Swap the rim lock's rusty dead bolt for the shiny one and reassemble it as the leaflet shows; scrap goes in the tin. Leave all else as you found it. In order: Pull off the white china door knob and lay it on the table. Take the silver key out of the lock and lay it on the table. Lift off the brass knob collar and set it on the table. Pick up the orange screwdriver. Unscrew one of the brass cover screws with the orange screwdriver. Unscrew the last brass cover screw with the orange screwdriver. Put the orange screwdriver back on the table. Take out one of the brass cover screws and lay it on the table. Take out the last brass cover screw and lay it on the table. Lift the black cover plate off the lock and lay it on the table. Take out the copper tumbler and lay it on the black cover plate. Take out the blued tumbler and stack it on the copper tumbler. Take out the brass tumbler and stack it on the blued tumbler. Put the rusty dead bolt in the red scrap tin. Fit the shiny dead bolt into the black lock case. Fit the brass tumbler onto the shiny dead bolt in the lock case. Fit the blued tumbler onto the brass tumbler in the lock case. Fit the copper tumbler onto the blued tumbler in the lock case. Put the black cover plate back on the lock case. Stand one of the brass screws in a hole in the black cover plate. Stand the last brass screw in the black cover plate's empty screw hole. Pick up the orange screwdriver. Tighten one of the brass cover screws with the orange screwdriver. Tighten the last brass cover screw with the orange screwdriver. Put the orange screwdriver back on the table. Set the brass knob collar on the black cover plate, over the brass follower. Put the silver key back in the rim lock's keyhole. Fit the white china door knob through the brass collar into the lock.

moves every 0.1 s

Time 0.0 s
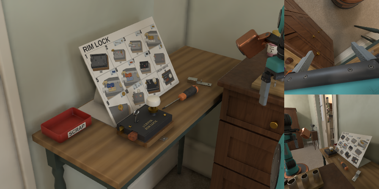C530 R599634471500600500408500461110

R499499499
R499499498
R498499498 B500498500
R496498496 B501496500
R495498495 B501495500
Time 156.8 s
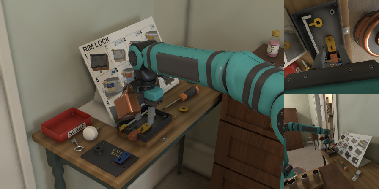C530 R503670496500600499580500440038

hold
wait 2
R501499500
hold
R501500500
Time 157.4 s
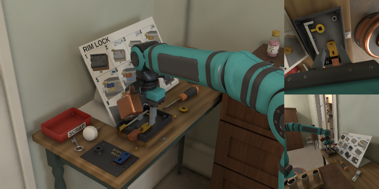C530 R504671498500600500580500440038

R501505499
R501511499
R500514499
R500514500
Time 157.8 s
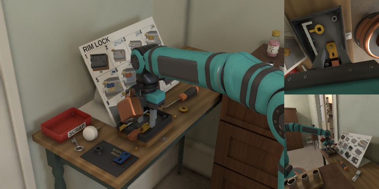C530 R505674498500600500580500440038

R500509500
R501505499
R501501499
hold
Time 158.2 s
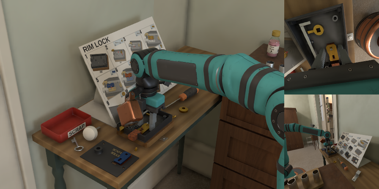C530 R505677498500600500580500440038

hold
R501499499500500500462
hold
hold
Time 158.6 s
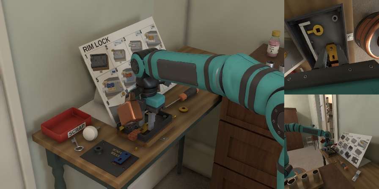C530 R505677498500600500580500440027

hold
R500493500
R500484500
R500476499
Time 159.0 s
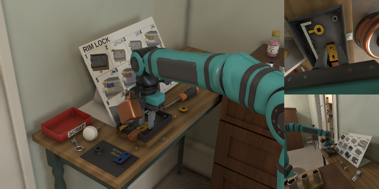C530 R505674498500600500580500440027

R500471499
R497473493
R491479482
R483487468
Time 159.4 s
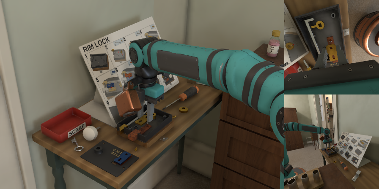C530 R503667495500600500580500440027

R476496455
R471505446
R470513443
R471521446
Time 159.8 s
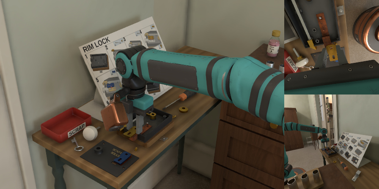C530 R494669478500600501580500440027

R475528454
R482532465
R489531479
R496524489
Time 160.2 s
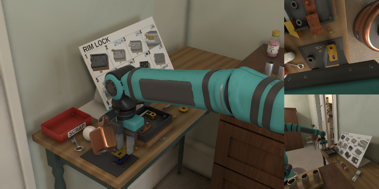C530 R488679467500600500580500440027

R499513496
hold
hold
hold
R501499499500500500511
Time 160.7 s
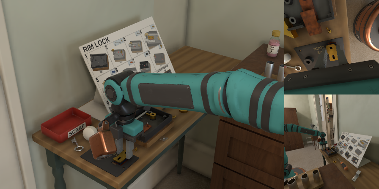C530 R488681467500600500580500440027

hold
hold
hold
R501497500
R501485500
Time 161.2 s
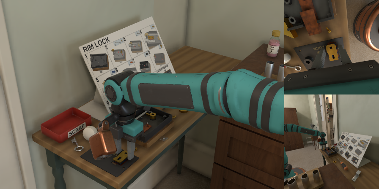C530 R488681467500600500580500440038

R501473500500500500497
R502468502
R504471507
R508478523
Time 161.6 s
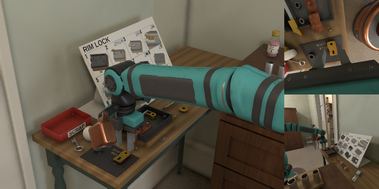C530 R488673468500600500580500440035

R513486536
R514494540
R513501535
R509503521
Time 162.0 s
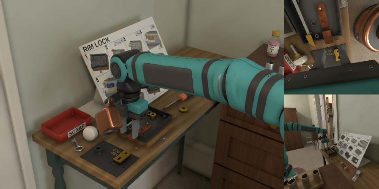C530 R491670479500600499580500440035

R505502510
hold
hold
hold
R501504500
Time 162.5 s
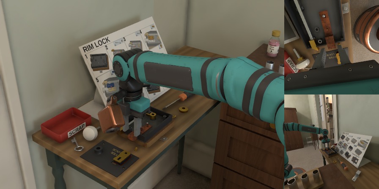C530 R493671482500600500580500440035

R502509500
R502514500
R502514500
R501510499
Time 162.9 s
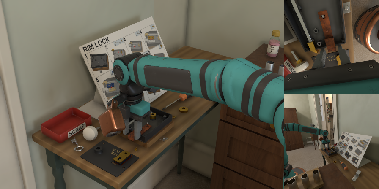C530 R493675482500600500580500440035

hold
hold
hold
R501499500500500501465
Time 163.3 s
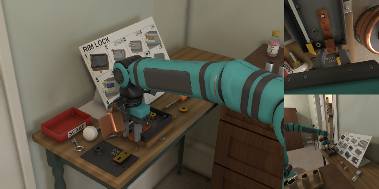C530 R493676482500600500580500440035

hold
hold
R501499499500500500500
R501494499
R501484499
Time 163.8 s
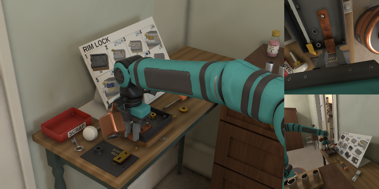C530 R493676482500600500580500440023

R501474499
R501468499
R499467495
R496469489
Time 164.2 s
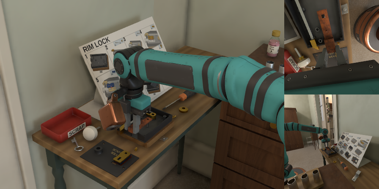C530 R493668482500600500580500440023

R486474485
R471481486
R454489493500499500500
R441496502500498500500
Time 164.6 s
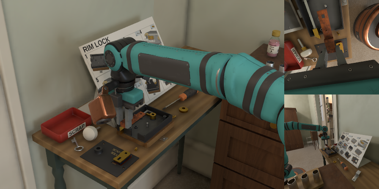C530 R485661478500600500580500440023

R435500510
R433502516500498500500
R434503520501498501500
R435505523501498501500
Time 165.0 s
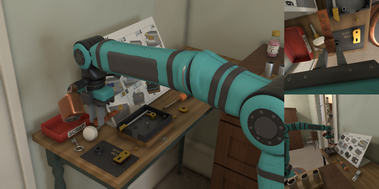C530 R463662482501600500581499442023

R436506525500498501500
R436508526
R438510527500499500500
R442513527
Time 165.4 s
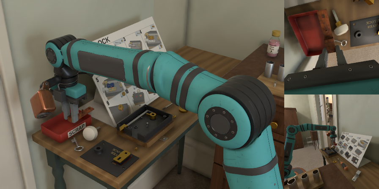C530 R442665490500600499582499443023

R452516523
R466518517
R480515511
hold
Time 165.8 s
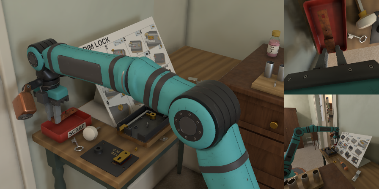C530 R428671497501600500582499443023

hold
hold
R501499499
hold
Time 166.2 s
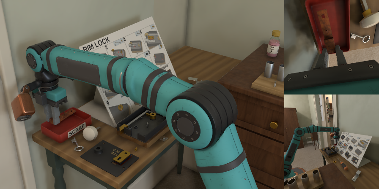C530 R427672497500600500582500443023

hold
hold
R504501496501498500500
R505506494
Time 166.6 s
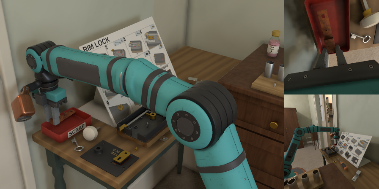C530 R428672497500600500583500444023

R505514494
R503520496500499500500
R502522498
R501519499
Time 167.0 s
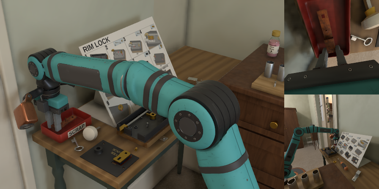C530 R428678496500600500584500445023

R502512499
hold
hold
hold
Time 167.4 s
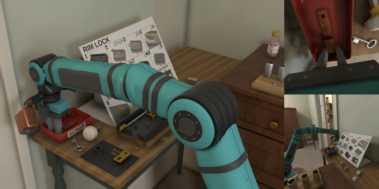C530 R429682496500600500584500445023

R501498500
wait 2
R501498500500500501510
R501498500500500501509
hold
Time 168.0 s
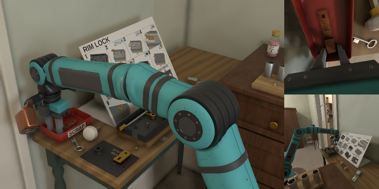C530 R429682496500600500584500445033

hold
R501492499
R501479499
R501466499
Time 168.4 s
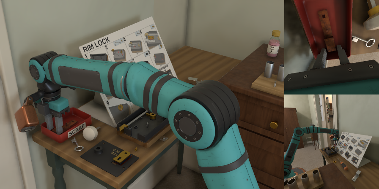C530 R429679496500600500584500445032

R501457499
R503450500500505500500
R506442501501514499500
R512436502501524499503
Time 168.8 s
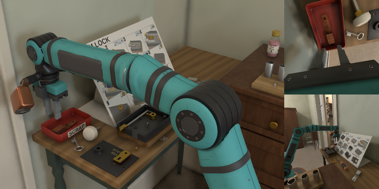C530 R429662496500600500579500438032

R520433503501531499500
R530436506501536499500
R540441510501539499500
R549449514501541499500
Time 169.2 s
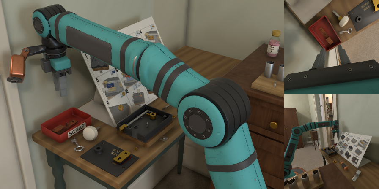C530 R439642498501600501548500412035

R555457517500543499500
R560466520500545498500
R563473522500546498500
R563481524500547498500
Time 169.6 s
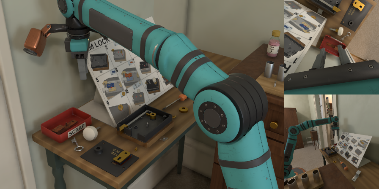C530 R458632505503600499499499400035

R562487526500547498500
R561492527500547498500
R559496528500547498500
R557499529500547498500
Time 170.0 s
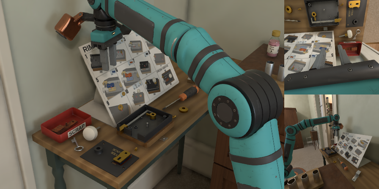C530 R474629513504600497454499411035

R556502529500547498500
R554504530499547498500
R553506531499547499500
R551508532499547499500
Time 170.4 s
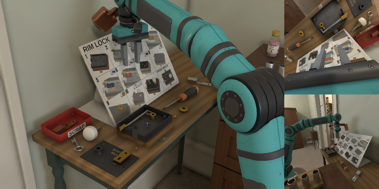C530 R494631525503600493411499454035

R550510533499547499500
R548511535499547499500
R547513536498547499500
R545514537498546500500
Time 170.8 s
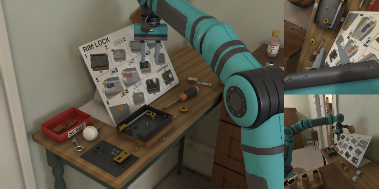C530 R509635537499600490400499506035

R545515538499546500500
R543517539499546500500
R542519541499547500500
R541520543499547500500
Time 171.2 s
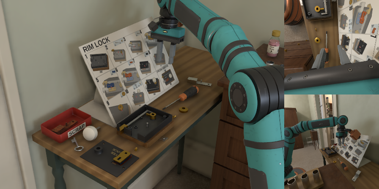C530 R523641550493599491417500555035

R541522545499547501500
R540524547499546501500
R539526549499546501500
R537529551499546501500
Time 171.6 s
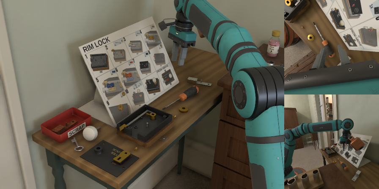C530 R535648564488599494450500587035

R535532552500545501500
R533535552500543501500
R530538551500541501500
R526542548500537501500
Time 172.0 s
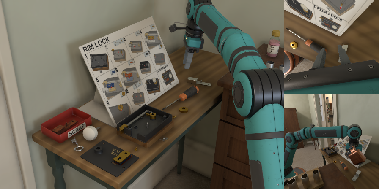C530 R546660581485599499498500600035

R520544543500533501500
R514542533501527500500
R509535522501521500500
R504524511501513500500
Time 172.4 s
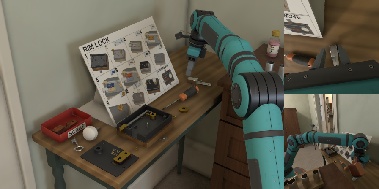C530 R551675594485599505533500594035

R501513503
hold
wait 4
R499498499
R498498499
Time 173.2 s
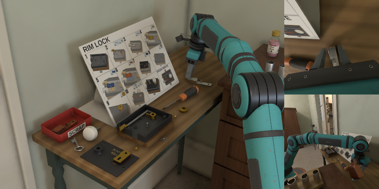C530 R552678595485599506536500593035

hold
hold
hold
R499503498
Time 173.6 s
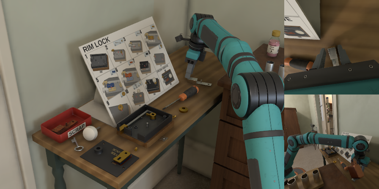C530 R551678595485599506536500593035

R499509497500499500500
R499513497500498500500
R499514498
R499510498
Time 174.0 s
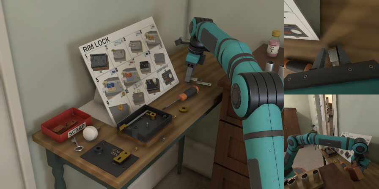C530 R551682594485599505535500594035

hold
hold
hold
R500499499500500500465
hold
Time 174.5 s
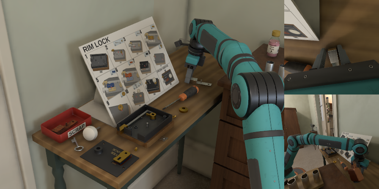C530 R551683594485599505535500594025

hold
hold
R500497499
R499488499
R498476497500499500500
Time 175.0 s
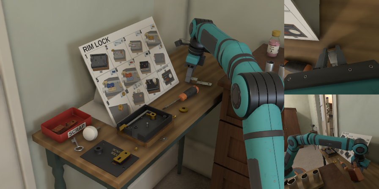C530 R551682594485599505535500594023

R493464487500496500500
R487458475500492500500
R479459460500488500500
R473463448500486500500
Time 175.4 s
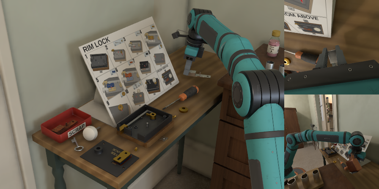C530 R548671588484599504528500596023

R468470440500483500500
R466474437500481500500
R465478435500480499500
R466481435500479500500
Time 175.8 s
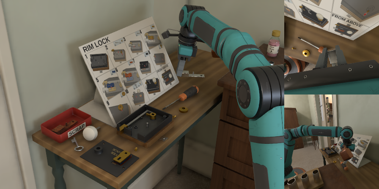C530 R536662566484599501505500600023

R465484434500478500500
R465485433500477500500
R465487433500477500500
R465488433500476500500
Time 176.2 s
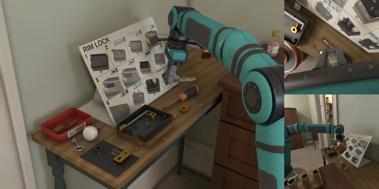C530 R525658545484599497480500598023

R466491433500476500500
R465492433500476500500
R465494432500477500500
R465495432500477500500
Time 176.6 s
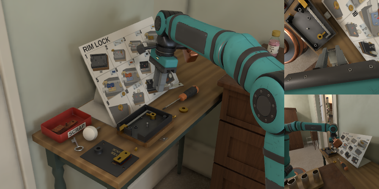C530 R515656526486599494457500590023

R466498432500478500500
R466500433499479500500
R466504433499480500500
R466508434500481500500
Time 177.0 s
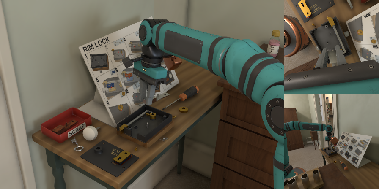C530 R502657501488599490434500575023

R467516437500482500500
R470523442500484500500
R478529457499487500500
R487530473500491500500
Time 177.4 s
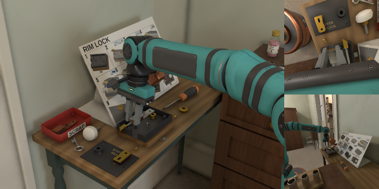C530 R493663485490599488423500564023

R494522487
hold
hold
hold
hold
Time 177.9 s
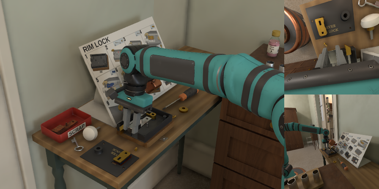C530 R492669482491599488420500560023

hold
hold
R502499500
R503499500
hold
R502498500
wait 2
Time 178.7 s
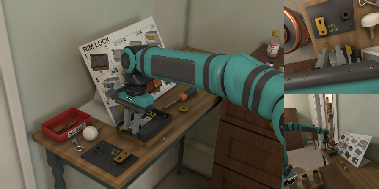C530 R492669482491599488420500560023

R499500499
R498502498
R499503497
hold
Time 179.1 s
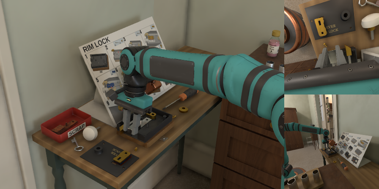C530 R492670481491599488420500560023

R502500498
R503499498
hold
R502499499
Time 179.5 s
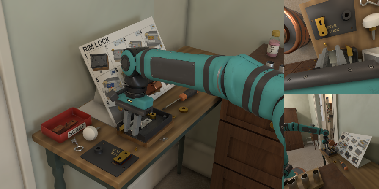C530 R492671481491599488420500560023

R500500500
R499502500
R498502499
R499501498
